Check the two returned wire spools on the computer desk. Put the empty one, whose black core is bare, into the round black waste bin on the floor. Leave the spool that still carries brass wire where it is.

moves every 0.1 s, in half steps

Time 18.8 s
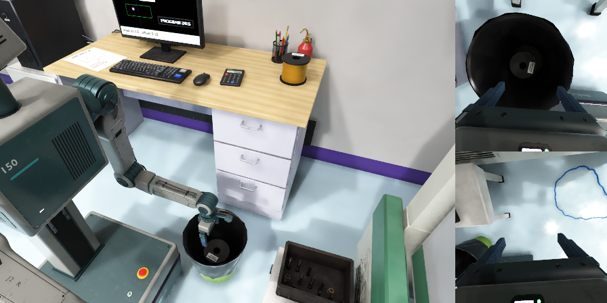C542 R500713264500600500462500407110e419678297 L475771415500600500462500408110e391709450

hold
hold
hold
hold
hold
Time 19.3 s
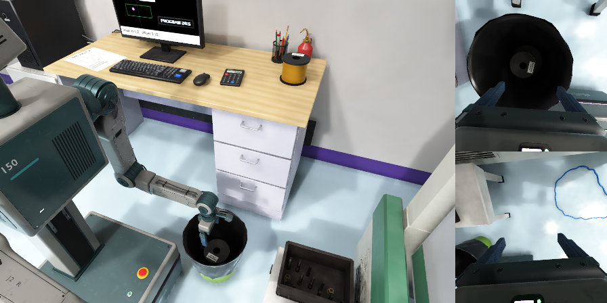C542 R500713264500600500462500407110e419678297 L475770415500600500462500408110e391709450

hold
hold
hold
hold
hold
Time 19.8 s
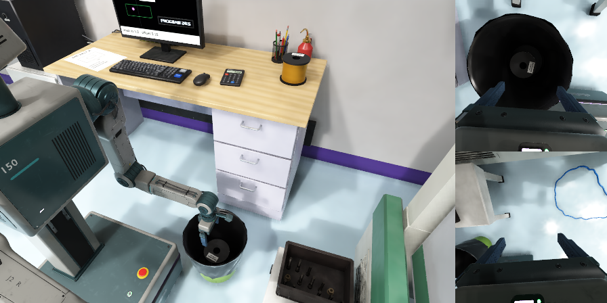C542 R500713264500600500462500407110e419678297 L475770415500600500462500408110e391709450

done
